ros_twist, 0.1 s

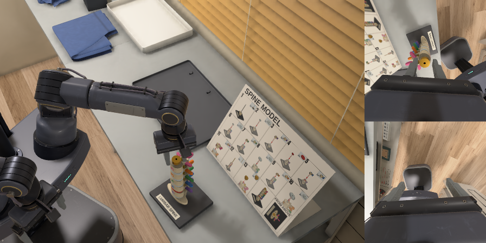R 369 -152 1042, 0 0 -100, 0 -100 0, 110. L 548 197 1042, 0 1 -100, -68 -73 -1, 38. Base. Camera 918 -346 1981, -35 55 -76, 85 53 -1

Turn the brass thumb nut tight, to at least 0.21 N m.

right_twist: {linear: {x: 0.000, y: 0.000, z: 0.000}, angular: {x: 0.00, y: 0.00, z: 0.00}}
right_gripper: {position: 0.110}
left_twist: {linear: {x: 0.004, y: 0.001, z: -0.005}, angular: {x: 0.02, y: 0.01, z: 0.06}}
left_gripper: {position: 0.038}
cmd_vel: {linear: {x: 0.000, y: 0.000}, angular: {z: 0.00}}
